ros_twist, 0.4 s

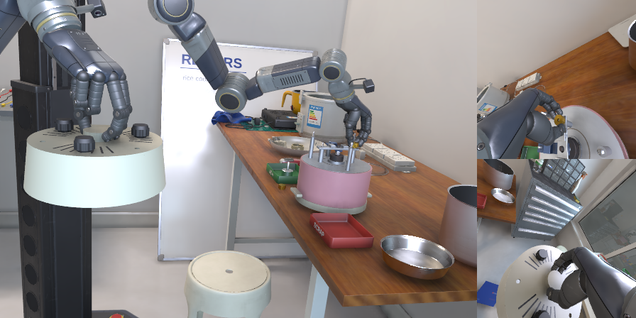R 408 -268 306, 0 0 -100, 99 15 0, 32, tips 14 23 124, 24 69 125, 6 71 125, -10 43 56, -22 42 51. L 511 526 187, 0 0 -100, -34 -94 0, 15, tips 15 -32 124, 24 -62 125, 6 -63 125, -10 -43 56, -22 -42 51. Base. Camera 927 -674 460, -53 80 -28, 81 58 9

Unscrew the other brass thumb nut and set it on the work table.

right_twist: {linear: {x: 0.000, y: 0.000, z: 0.000}, angular: {x: 0.00, y: 0.00, z: 0.00}}
right_gripper: {position: 0.017}
right_thumb: {thumb_x: 0.000, thumb_y: 0.000, thumb_z: 0.000}
right_index: {index_x: 0.000, index_y: 0.000, index_z: 0.000}
right_middle: {middle_x: 0.000, middle_y: 0.000, middle_z: 0.000}
right_ring: {ring_x: 0.000, ring_y: 0.000, ring_z: 0.000}
right_little: {little_x: 0.000, little_y: 0.000, little_z: 0.000}
left_twist: {linear: {x: 0.001, y: 0.002, z: 0.005}, angular: {x: 0.00, y: 0.00, z: -0.46}}
left_gripper: {position: 0.019}
left_thumb: {thumb_x: -0.006, thumb_y: 0.031, thumb_z: 0.009}
left_index: {index_x: 0.003, index_y: -0.017, index_z: 0.004}
left_middle: {middle_x: 0.000, middle_y: -0.018, middle_z: 0.005}
left_ring: {ring_x: 0.000, ring_y: 0.000, ring_z: 0.000}
left_little: {little_x: 0.000, little_y: 0.000, little_z: 0.000}
cmd_vel: {linear: {x: 0.000, y: 0.000}, angular: {z: 0.000}}
